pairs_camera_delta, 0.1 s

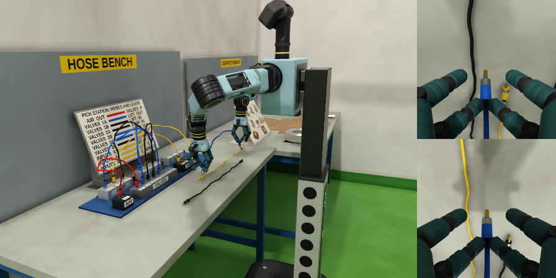R 181 4 1869, -2 98 17, 91 9 -42, 40, tips 19 -28 131, 19 28 131, -19 10 132, -19 -9 132. L -30 122 1436, 7 94 34, -90 -9 42, 40, tips 19 28 131, 19 -28 131, -19 -10 131, -19 9 131. Base. Camera 574, -2 -97 -25

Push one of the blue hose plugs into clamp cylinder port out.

R: position x=+1 y=+0 z=+0 rotation rx=-0.1 ry=+0.0 rz=+0.1 grip=-1 index index_x=+0 index_y=-1 index_z=+0 middle middle_x=+0 middle_y=-17 middle_z=-7 ring ring_x=+0 ring_y=+17 ring_z=-8 | L: position x=+1 y=-1 z=+0 rotation rx=+0.0 ry=+0.0 rz=+0.1 grip=+1 thumb thumb_x=+0 thumb_y=+0 thumb_z=+0 index index_x=+0 index_y=+0 index_z=+0 middle middle_x=+0 middle_y=+17 middle_z=-9 ring ring_x=+0 ring_y=-16 ring_z=-8 | base forward=+39 left=+30 turn_left=-0.1
